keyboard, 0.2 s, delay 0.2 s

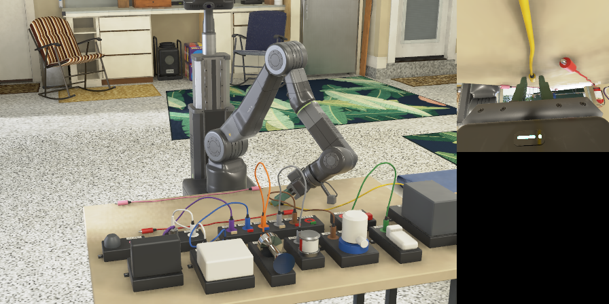R 140 691 1735, -71 64 29, -37 0 -93, 24. Base. Camera 710, 0 30 96, 100 1 0

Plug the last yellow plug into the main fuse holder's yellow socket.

> x24
